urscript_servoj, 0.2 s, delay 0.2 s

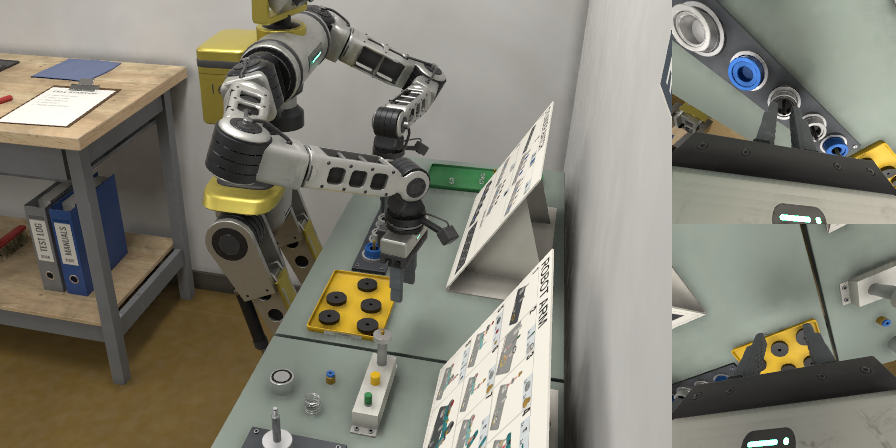R joints 103 80 -122 115 -96 72 -132, 353 -371 93, 0 0 -100, -23 -97 0, 52. L joints 64 13 -93 115 63 -92 129, 271 -16 52, 0 0 -100, 46 -89 0, 19. Torso joints 435. Base. Camera 476 -1458 821, -19 85 -48, 98 21 -1
servoj([1.8061, 1.3975, -2.1364, 2.0069, -1.6784, 1.2495, -2.2991]) # right
rq_move(134) # right
servoj([1.1150, 0.2269, -1.6300, 2.0050, 1.0998, -1.6133, 2.2537]) # left
rq_move(212) # left
set_torso([0.435])
set_base([0.000, 0.000, 0.0000])

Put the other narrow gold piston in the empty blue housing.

servoj([1.1635, 0.3910, -1.5573, 2.0509, 1.1692, -1.6174, 2.1497]) # left
rq_move(196) # left
set_base([0.000, 0.000, 0.0001])
